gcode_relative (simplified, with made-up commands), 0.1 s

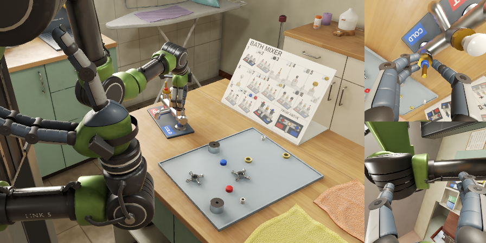R 77 -219 1464, -72 3 69, -69 2 -72, 126, tips 0 -75 146, 12 74 147, -12 74 147. L 353 566 972, -1 -2 -100, 43 90 -3, 21, tips 0 21 145, 12 -19 147, -12 -17 146. Base. Camera 220 -660 1666, 10 84 -53, 99 -11 0

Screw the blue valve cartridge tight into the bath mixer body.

T2 G91 G1 X-0.5 Y0.0 Z-0.1 A0.0 B0.0 C10.6 S28.8
T2 M100 (thumb) 0.0 2.5 0.1
T2 M100 (index) 0.0 -1.7 0.0
T2 M100 (middle) 0.0 -2.7 0.1
